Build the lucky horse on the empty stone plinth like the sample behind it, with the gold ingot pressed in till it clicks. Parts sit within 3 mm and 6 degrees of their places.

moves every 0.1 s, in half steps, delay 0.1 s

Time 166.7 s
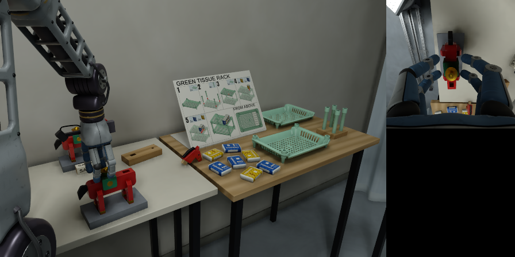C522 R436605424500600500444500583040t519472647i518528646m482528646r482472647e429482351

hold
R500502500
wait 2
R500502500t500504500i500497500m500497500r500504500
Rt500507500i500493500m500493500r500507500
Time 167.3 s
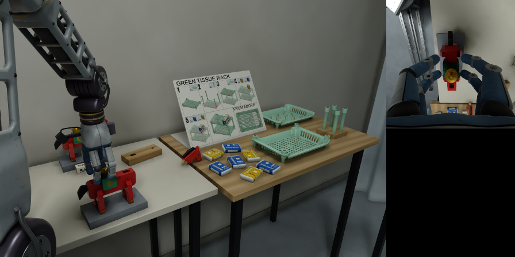C522 R436606424500600500444500583040t519472647i518528646m482528646r482472647e429482352

Rt500510500i500490500m500490500r500510500
Ri500489500m500489500r500511500
R500498500t500505500i500495500m500495500r500505500
Rt500504500i500496500m500500499r500501500
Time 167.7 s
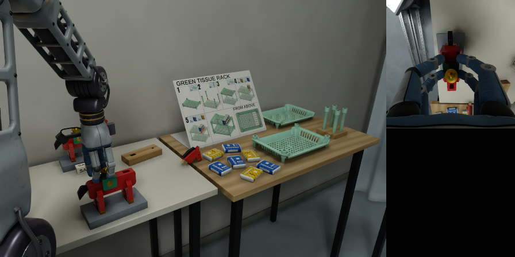C522 R436606424500600500444500583019t519482647i518517647m482520647r482481647e429482352

Rt500504498i500495498m500493497r500507497
Rt500508496i500487495m500484494r500516494
Rt500513494i500480491m500477491r500523490
Rt500512495i500483492m500476490r500524489
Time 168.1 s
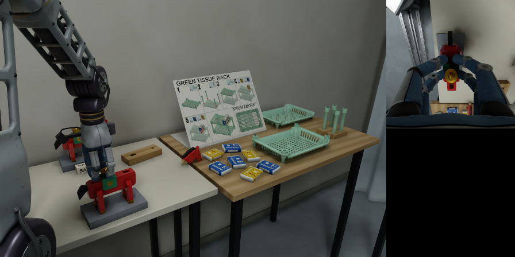C522 R436606424500600500444500583003t519490644i518508643m482518646r482483646e429482352

R500498500t500507497
R500496500t500501500i500499500m500485495r500515494
Rt500493502i500509503m500496499r500504498
R500496500t500492502i500510503m500497499r500504499
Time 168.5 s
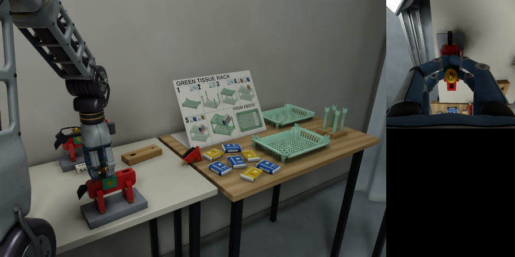C522 R436605424500600500444500583000t519492643i518504642m482517646r482484646e429482352

Rt500497501i500505501m500492497r500508497
Rt500507497i500491496m500483493r500517493
Rt500513495i500482492m500476489r500525489
Ri500485493r500524489
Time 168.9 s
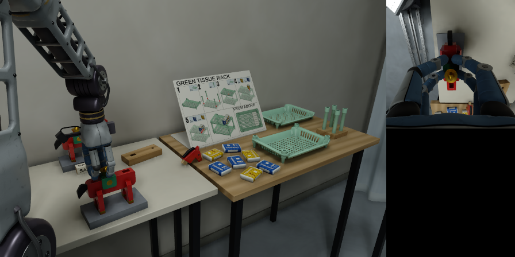C522 R436605424500600500444500583000t519491643i518507642m482517646r482483646e429482352

Rt500504498i500494497m500481492r500520491
Rt500496502i500505502m500490497r500509497
Rt500492503i500510504m500496499r500504499
R500500500t500490503i500512504m500499500r500500499
R500502500t500487502i500516503m500506500r500494500
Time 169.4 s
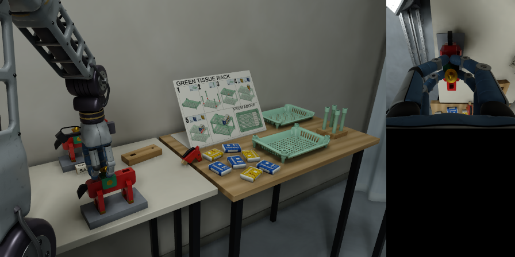C522 R436605424500600500444500583003t519489644i518508643m482518646r482483646e429482352

R500504500t500486501i500516502m500510500r500490500
R500504500m500510500r500490500
R500504500m500506500
Rr500497500
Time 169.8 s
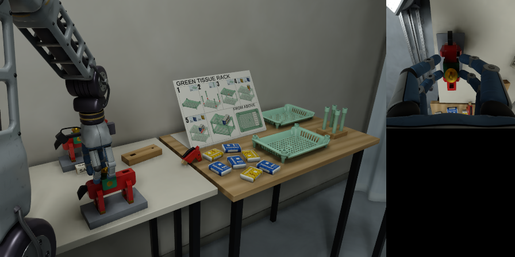C522 R436606424500600500444500583037t519473646i518526646m482526646r482474646e429482352

hold
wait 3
R500496500
R500492500
R500484500
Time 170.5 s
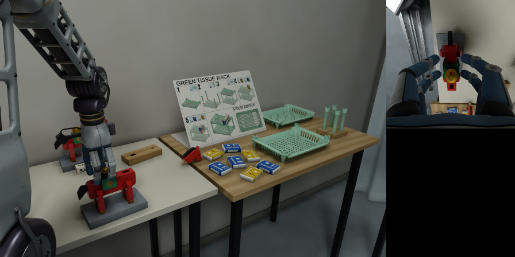C522 R436606424500600500444500583041t519471646i518528646m482529646r482471646e429482352

R500476500
R501458502
R508444509
R531454537499500503500
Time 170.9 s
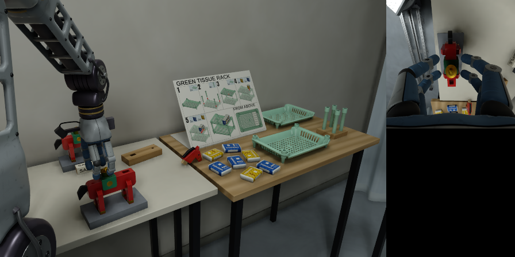C522 R436600424500600500444500583041t519471646i518528646m482529646r482471646e429482349

R557476571498502504500
R575502588496502505500
R578514591496502505500
R577522592496502505500
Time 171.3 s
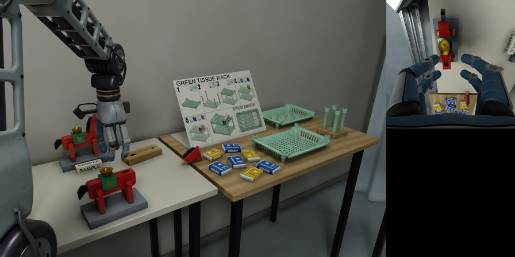C522 R446594436498600498445500583041t519471646i518528646m482529646r482471646e432483358

R577522592497502506500
R577522592497502506500
R577524592499504505500
R577524592498504504500
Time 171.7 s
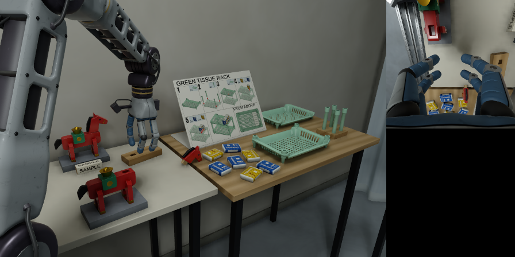C522 R462599455493600495446500584041t519471646i518528646m482529646r482471646e442492379

R577522592496502505500
R577522592497502506500
R576522590499502505500
R573522585499502505500
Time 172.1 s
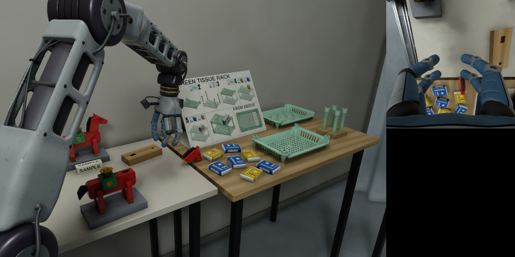C522 R476603472489599492447501585041t519471646i518528646m482529646r482471646e453507398

R568520581499502505500
R561518573498502504500
R553520567499502503500
R545528553
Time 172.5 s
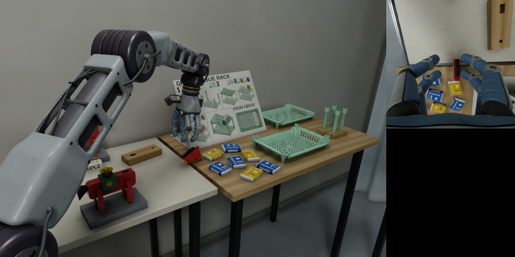C522 R490607490484598491449500586041t519471646i518528646m482529646r482471646e464529413

R536534542501500502500
R520534526500500500500
R506532510
R500520500
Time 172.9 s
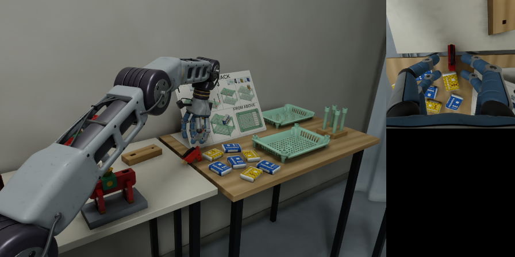C522 R499614500482598490449500586041t519471646i518528646m482529646r482471646e470549421

R500516500
R500508500
R500506500
hold
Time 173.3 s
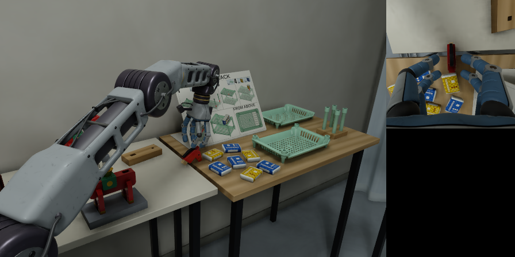C522 R499618501483598490449500586041t519471646i518528646m482529646r482471646e470549422

hold
hold
R499524503t500503500i500497500m500497500r500503500
R499546505t500506500i500493500m500493500r500506500
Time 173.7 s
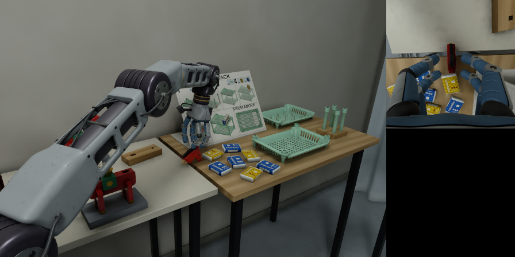C522 R499618500483598490449500586041t519471646i518528646m482529646r482471646e470549422

R498554504t500509500i500490500m500490500r500510500
R498540501t500507500i500497500m500493500r500507500
R500532500t500504499i500493498m500493498r500507498
R500524500t500500501i500499500m500499500r500501500
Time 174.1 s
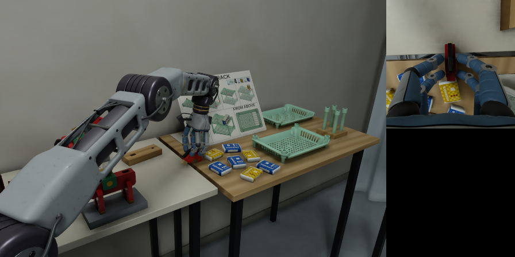C522 R499628501483598490449500586024t519481646i518521646m482520646r482480646e470552423

R500514500t500502501i500496501m500497501r500502501
R500508500t500503499i500496499m500495499r500504499
Rt500510496i500486495m500486495r500514495
Rt500515493i500479490m500478490r500522490
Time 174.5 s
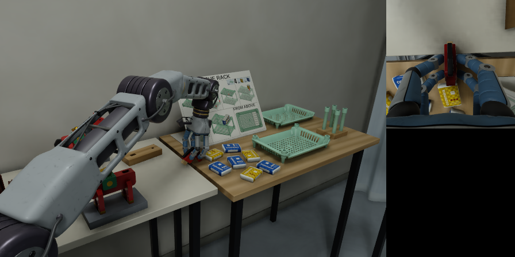C522 R499631501483598490449500586019t519482646i518517646m482517646r482482646e470553423

Ri500479490m500478490r500522490
hold
R500496500i500480491
R498480497
R493462492502498499500
R482450478504498495500
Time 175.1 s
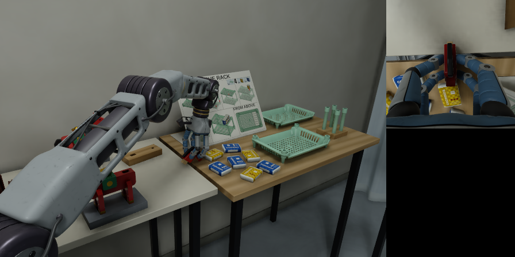C522 R499630501483598490449500586016t519483645i518516645m482516646r482483645e470552423

R471450462506498490500
R462450446508500486500
R458458439509500483500
R454458432511498480500
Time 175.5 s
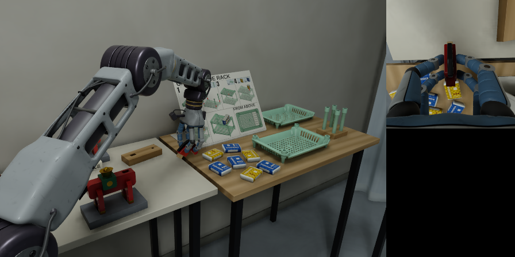C522 R494620494489599494448500586016t519483645i518516645m482516646r482483645e464531415

R445460426513498479500
R439454415514498476500
R436452410514498473500
R434450407514498473500
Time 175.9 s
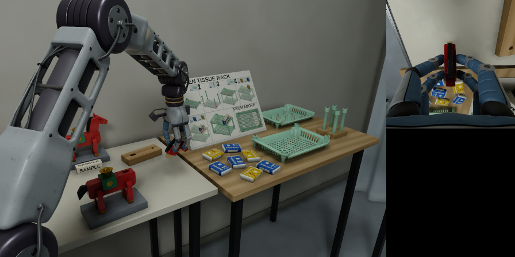C522 R483611479505600504447500585016t519483645i518516645m482516646r482483645e451506397

R431452406515498475500
R430450404515496475500
R432450403517496474500
R433452405517498474500
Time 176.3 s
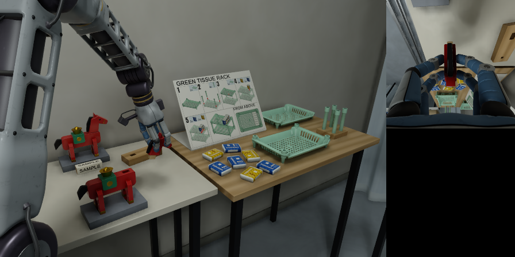C522 R470600460524596516445500584016t519483645i518516645m482516646r482483645e437489372

R434456407515498475500
R442470420511500482500
R456490436506500490500
R474514464
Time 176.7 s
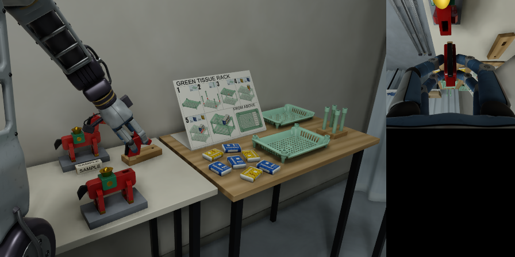C522 R457591441540588528444499583016t519483645i518516645m482516646r482483645e428481347

R490524487
R500526500
R502516499
R500508500
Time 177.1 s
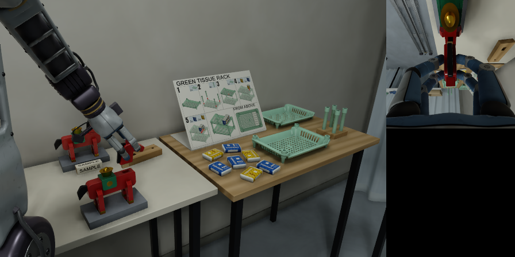C522 R454595436541587528444500583016t519483645i518516645m482516646r482483645e427481345

R500504500
hold
R500502500
hold
hold
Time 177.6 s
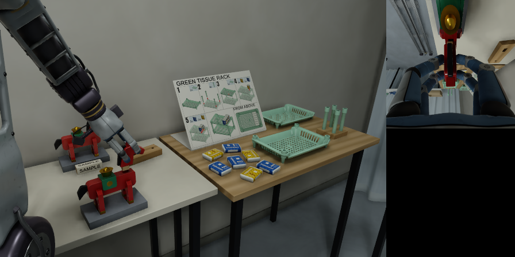C522 R454596436541587528444500583016t519483645i518516645m482516646r482483645e427481346

hold
R499504503501502497500
R498508504
R498512504
R500510500502500499500
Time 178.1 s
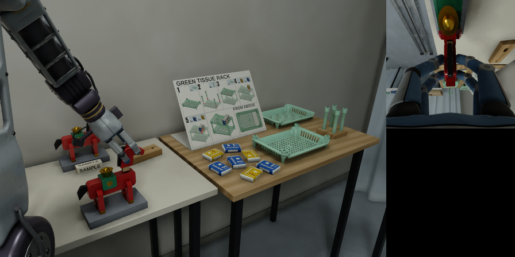C522 R454597437542586528444500583016t519483645i518516645m482516646r482483645e427481347

R500510500
R500510500
R500512500
R500514500
